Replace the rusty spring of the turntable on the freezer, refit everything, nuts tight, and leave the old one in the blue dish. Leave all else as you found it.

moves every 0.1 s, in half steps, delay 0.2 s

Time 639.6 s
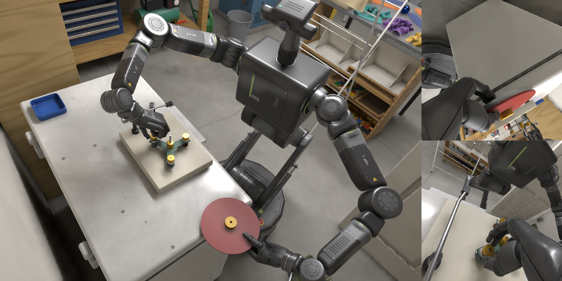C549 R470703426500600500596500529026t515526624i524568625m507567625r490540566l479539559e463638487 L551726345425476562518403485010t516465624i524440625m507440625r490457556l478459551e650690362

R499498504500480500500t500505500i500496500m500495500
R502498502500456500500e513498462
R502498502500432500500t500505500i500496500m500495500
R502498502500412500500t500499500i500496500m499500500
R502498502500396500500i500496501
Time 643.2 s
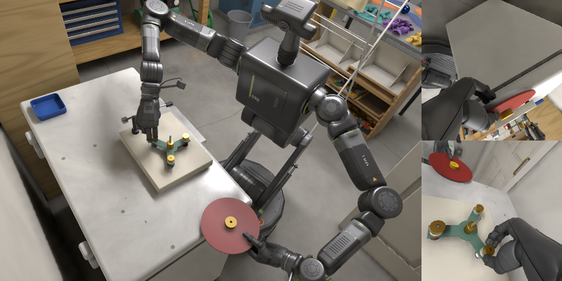C549 R470703426500600500498500400017t514530625i524562626m506563625r490543556l478542551e461644528 L551726346425476562518403485010t515465624i525440625m506440625r490457556l478459551e650690362

R503474505500532500500t501508498l500500501 Li493530484
R508484508500552500500e503486497
R514490511500570500500e497496485
R519494517500584500500t501510497i500497499m500493497e497488469
R520496519500592500500t501511497i500496499l501500500e502466447
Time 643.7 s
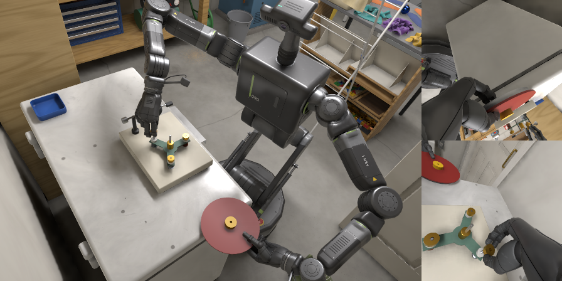C549 R470697427500600500476500403017t515530625i524562626m506563625r490543556l478542551e462641528 L551726345425476562518403485010t515465624i525440625m506440625r490457556l478459551e650690362

R524496520500600502500t501512497e505452425
R528496523500606502500t500512497m500493497e512444404
R529498525500608500500l500500499e520446394
R527498527500608500500e526454393
R527500527502608500500e527466399
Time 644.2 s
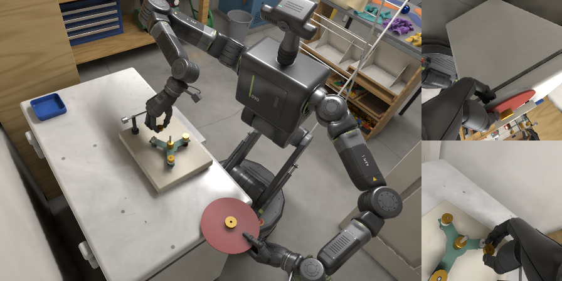C549 R476696431500600500412500452016t515531624i524562626m506563625r490543556l478542551e462633513 L551726346425476562518403485010t515465624i525440625m506440625r490457556l478459551e650690362

R529498527502608498500e537460410 Li493530483
R529498527502608498500e540462425
R529496527500610500500e532474442
R529500527500610498500e518494457
R529500527500608498500e508502473
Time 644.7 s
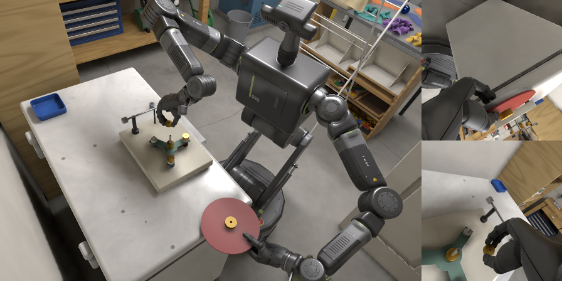C549 R483696437499600499410500544017t515531624i524562626m506563625r490543556l478542551e470623491 L551726345425476562518403485010t515465624i525440625m506440625r490457556l478459551e650690362

R529500527500608498500e500504490
R529498527500610498500e497502503
R527500527498610498500e488510518
R527506525498610498500e477518536
R522516519498606498500e476520544
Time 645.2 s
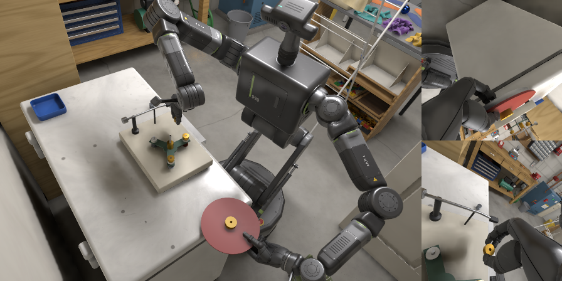C549 R491696444499600500495500600017t515531624i524562626m506563625r490543556l478542551e472622487 L551726345425476562518403485010t515465624i524440625m506440625r490457556l478459551e650690362

R513524513498604498500e470530553
R506528508498588498500e468540550
R503532507500564498500e472540541
R501538504500536500500t501512497m499492497e477544521
R502546502t501508498i499498499m499494498e480544506
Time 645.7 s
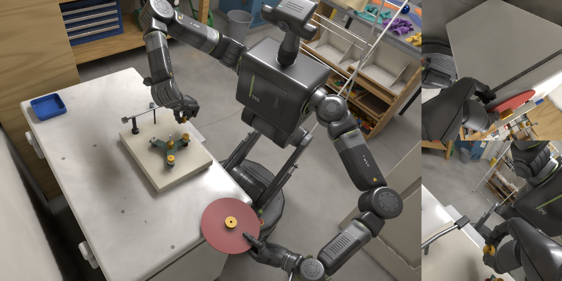C549 R495702447500600500573500568017t515531624i524562626m506563625r490543556l478542551e464630498 L551726345425476562518403485010t515465624i524440625m506440625r490457556l478459551e650690362

R502548502498504500500e487534495
R500538502m500494498l500500501
R499520504
R501508504
hold
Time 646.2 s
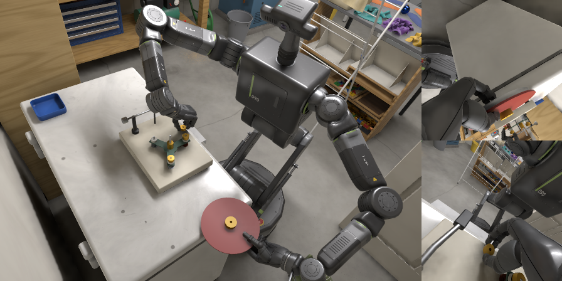C549 R495712447499600500580500559017t516531625i524562625m505563625r490543556l478542551e462637499 L551726345425476562518403485010t515465624i524440625m505440625r490457556l478459551e650690362

Rt500510497i500497499 Li493531483
Rt500511497i500496499m500493497l501500500
Rt500512496
Lm499525485
hold
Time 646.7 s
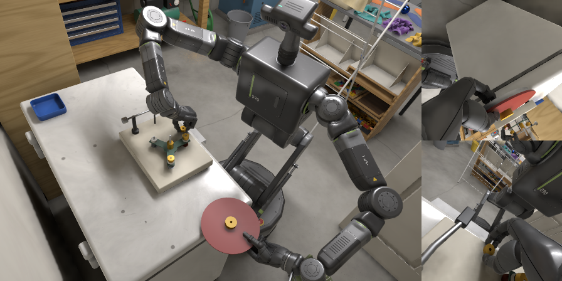C549 R495713447500600500580500559016t516531624i524562625m505562625r490543556l478542551e461638499 L551726345425476562518403485010t515465624i524440625m505440625r490457556l478459551e650690362

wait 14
Rt499512497i499497499
hold
hold
hold
hold
hold
Li494531482
hold
hold
Rt499507498i500498499m500496498
Rt500501500i500499500m500499500
Rt500499500i500501500m500501500
Rt500499500i500502500m500501500
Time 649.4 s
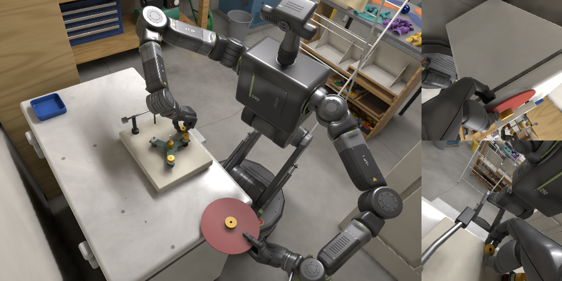C549 R495713447500600500580500559017t515530624i524562625m505563625r490543556l478542551e461638499 L551726345425476562518403485010t515465624i523440625m506440625r490457556l478459551e650690362

Rt500498500i500503500m500502500
Rt500498500i500503500m500503500
Rt500495500i500505500m500505500r500499502l500499501
Rt500497500r500497504l501497503
Rm501502500r500498506l500498505
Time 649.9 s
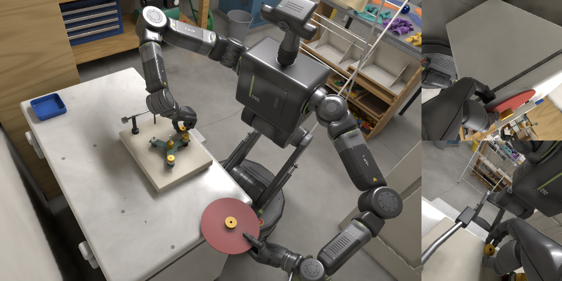C549 R495714447500600500580500560023t515527625i524565625m506566625r490543556l478542551e461638499 L551726345425476562518403485010t515465624i523440625m506440625r490457556l478459551e650690362

Rr500500504l500499503
R500492502i499501500r500500503l500500502
R500476502r500500502l501500502
R500458502500502500500r500500502
R501444504500510500500r500500502l500500502
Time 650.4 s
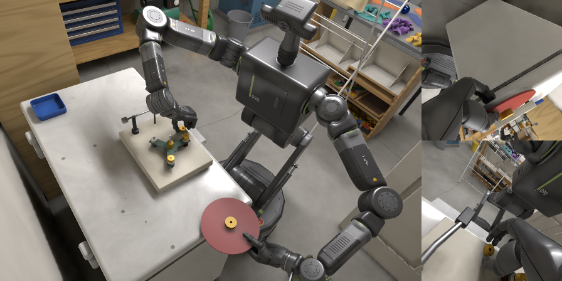C549 R495712447499600500580500560029t515525624i524569625m506569625r490541563l478539556e462637499 L551726345425476562518403485010t515465624i523440625m506440625r490457556l478459551e650690362

R500440500500524500500r500500502l500500502
R502442490500548500500
R505452477500570500500e506482538
R509472459500588500500
R512490447498596500500r500499501e499504533
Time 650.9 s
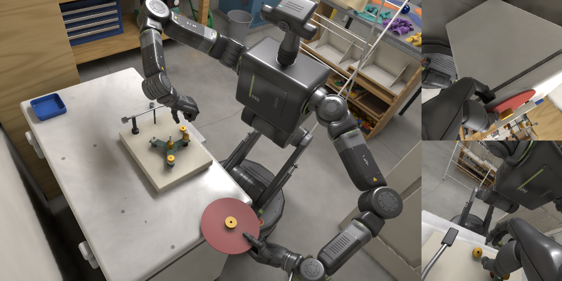C549 R495699445499600500592501538029t515525624i523569625m506569625r490541565l479539559e463633504 L551726345425476562518403485010t515465624i523440625m506440625r490457556l478459551e650690362

R511498443498600500500e499504531
R510504449498600500500e498506534
R508514463498600500500e497512540
R507524479498598500500e505498542 Li495531483
R504526491498594502500
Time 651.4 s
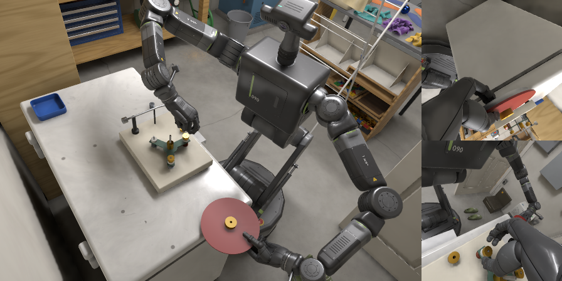C549 R498697432499600501589501454029t515525624i523569625m506569625r490540566l479539559e463632513 L551726345425476562518403485010t515465624i523440625m506440625r490457556l478459551e650690362

R502522498498580502500
R502518502498558502500
R501514504498534500500
R501506504500516500500
hold
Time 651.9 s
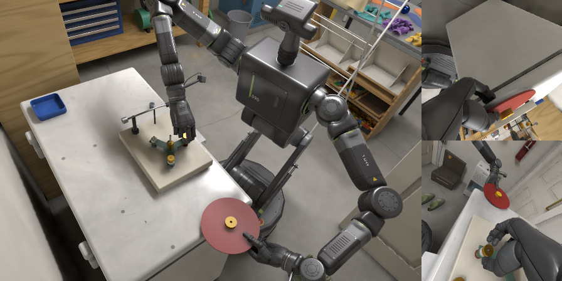C549 R498703429500600500540500408029t515525624i523569625m506569625r490540566l479539559e469622519 L551726346425476562518403485010t515465624i523440625m506440625r490457556l478459551e650690362

hold
hold
hold
hold
hold
hold
hold
Lt506455473
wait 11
Rt500502500m500499500
Rt500505500i500496500m500495500
Rt500505500
Rt500505500i500496500m500495500
Rt500502500i500496500m500495500
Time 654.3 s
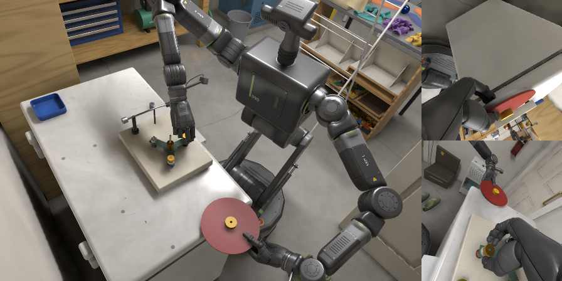C549 R498704429500600500536501407026t515526625i523569625m506567625r490540566l479539559e471619518 L551726345425476562518403485010t515465624i523440625m506440625r490457556l478459551e650690362

Rt500499500i500496500m499500500 Lt505455472
Ri500496501
Ri500496500m500501499
Rt500504499i500500499m500498499
Rt500509498i500498498m500496499r500501498l500500499
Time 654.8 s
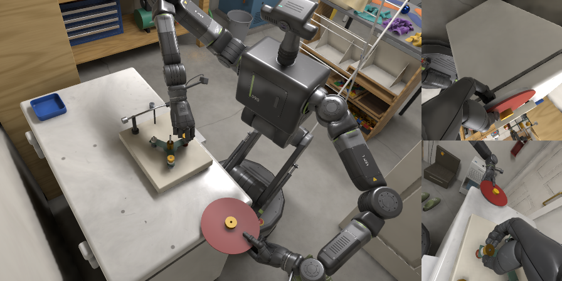C549 R498704429500600500536500407020t515528625i523563626m506564625r490540566l479539559e471619518 L551726345425476562518403485010t515465624i523440625m506440625r490457556l478459551e650690362

Rr500500497l501500497
R500498502498494500500t500509498i499496499m500496499
R500498502498486500500t501510497i499496499m500495498r500500497
R499498504498466500500t501511497i499496499r500500497l500500498
R499498504500442500500t500512497i499495499m500495498l500500498
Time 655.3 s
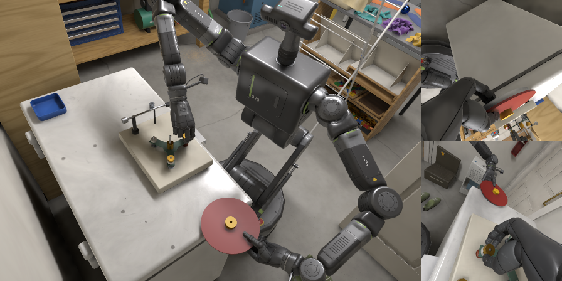C549 R498704429500600500538500408017t515530624i524562625m506563625r491540564l479539557e469621518 L551726345425476562518403485010t515465624i523440625m506440625r490457556l478459551e650690362

R500498502500418500500r500500497l500501498
R500498502500400500500m500494498l501501498
R500498502500390500500t499513496i499493498m500493498r500500497l500501498
R500498502500388500500t498514495m500493497r499501497l500501498
R502498502500388500500
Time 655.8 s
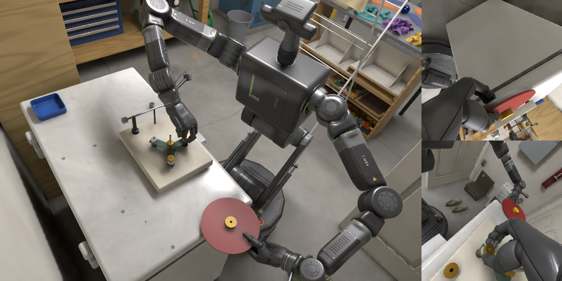C549 R498704430499600500581501441016t517531624i523562625m506563625r491540560l479540554e461637514 L551726346425476562518403485010t515465624i523440625m506440625r490457556l478459551e650690362

R502498502500388500500m500492497l500501499e511506398
R502498502500388500500r500501499l500501499
R502498502500388500500
R502498502500388502500
R502498502500388502500m500493497r500502499e530494421
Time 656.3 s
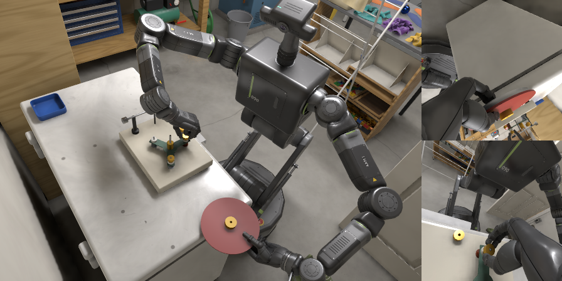C549 R498704430501600499589500545016t516530624i523561625m506562625r490541557l478542551e462642487 L551726345425476562518403485010t515465624i523440625m506440625r490457556l478459551e650691362

R502498502499388504500e538474431 Lt506455472
R502498502499388504500e551444440
R502498502499388504500e556428453
R502498502500388502500e550434468 Li495530483
R501498504500388502500e540444485
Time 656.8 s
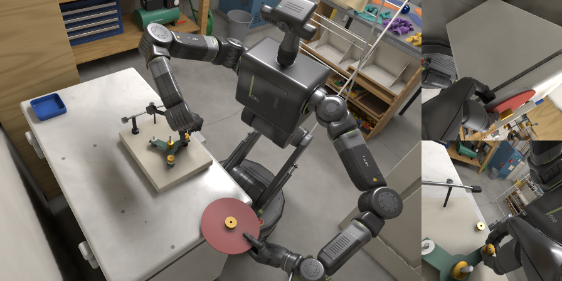C549 R498704429501600499511501599016t516530624i523561625m506562625r490543556l478542551e472634471 L551726345425476562518403485010t515465624i523440625m506440625r490457556l478459551e650690362

R499498504500388502500e528460496
R499498504500390502500
R501498504498390502500
R501498504498388502500t497515496i499494498e490482537
R499500504498386502500
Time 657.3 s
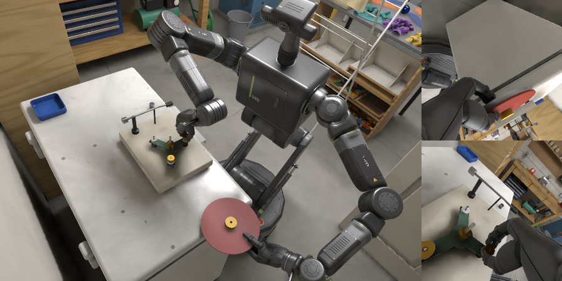C549 R498704429501600500424500564016t517531624i523561625m506562625r490543556l478542551e477625472 L551726345425476562518403485010t515465624i523440625m506440625r490457556l478459551e650690362

R499500504498388502500
R501500504498388502500
R501500504498388502500
R499500506498388500500
R499500506500388500500
